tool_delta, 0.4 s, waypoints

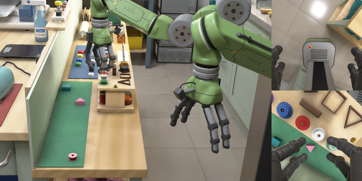R -111 490 1335, 0 100 1, 67 1 -75, 39, tips 18 -28 147, 18 28 146, -18 28 147, -18 -28 147. L 176 474 848, 0 100 0, -58 0 81, 126, tips 18 74 147, 18 -74 147, -18 -74 147, -18 74 147. Base. Camera 636, 2 40 92, 100 -4 0

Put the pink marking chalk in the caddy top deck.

R429484551499499469501t500500500i500500500m500500500r500500500 L501500500 B500500500
